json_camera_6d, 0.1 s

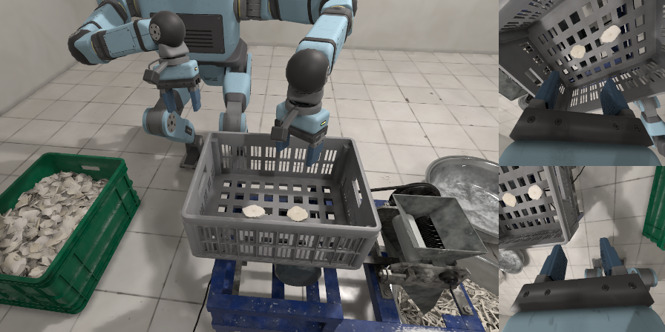R -166 -154 697, 9 86 50, -99 2 14, 56. L 105 -33 597, 0 79 62, -73 -42 54, 68. Camera 1195, -1 -73 -68
{"right": {"position": [-0.166, -0.154, 0.697], "rotation": [-0.110, 0.507, -0.855, -0.990, 0.023, 0.141], "gripper": 0.056}, "left": {"position": [0.105, -0.033, 0.597], "rotation": [-0.680, 0.455, -0.574, -0.733, -0.419, 0.536], "gripper": 0.068}}

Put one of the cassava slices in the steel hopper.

{"right": {"position": [-0.189, -0.177, 0.714], "rotation": [-0.117, 0.501, -0.857, -0.991, -0.005, 0.133], "gripper": 0.056}, "left": {"position": [0.072, -0.021, 0.611], "rotation": [-0.787, 0.392, -0.477, -0.617, -0.494, 0.612], "gripper": 0.068}}
